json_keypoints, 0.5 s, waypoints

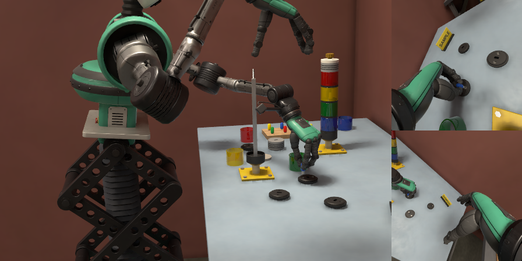R 379 -400 425, 0 0 -100, 100 0 0, 96, tips 15 -12 123, 21 106 124, 4 106 125, -13 107 122, -28 104 102. L 511 -168 56, 0 0 -100, -50 86 0, 4, tips 14 -35 124, 24 -55 126, 6 -54 125, -10 -43 56, -22 -42 51. Base. Camera 41 -1572 580, 11 96 -27, 99 -13 -6
{"right": {"points": [379.3, -400.0, 545.2, 321.2, -400.1, 425.3, 437.2, -400.0, 425.2], "thumb": [14.9, -12.1, 123.0], "index": [21.1, 105.7, 124.2], "middle": [4.0, 106.3, 125.3], "ring": [-12.5, 106.7, 121.6], "little": [-28.2, 104.4, 102.2]}, "left": {"points": [511.3, -168.4, 176.4, 505.0, -157.7, 56.4, 517.2, -178.7, 56.3], "thumb": [14.0, -34.8, 124.4], "index": [24.1, -54.7, 125.6], "middle": [5.9, -53.5, 125.1], "ring": [-10.2, -42.7, 55.9], "little": [-21.9, -42.0, 50.6]}, "base": [0.0, 0.0, 0.000]}

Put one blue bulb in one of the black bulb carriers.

{"right": {"points": [379.2, -400.1, 545.3, 321.1, -400.2, 425.4, 437.1, -400.1, 425.3], "thumb": [14.9, -12.0, 123.1], "index": [21.1, 105.6, 124.3], "ring": [-12.6, 106.7, 121.6]}, "left": {"points": [508.9, -168.3, 169.1, 503.8, -159.4, 49.1, 513.9, -176.7, 49.1], "thumb": [15.7, -43.0, 122.3], "index": [22.0, -48.8, 124.0], "middle": [5.8, -51.1, 123.9], "ring": [-10.6, -42.2, 55.8], "little": [-21.2, -41.2, 51.3]}}
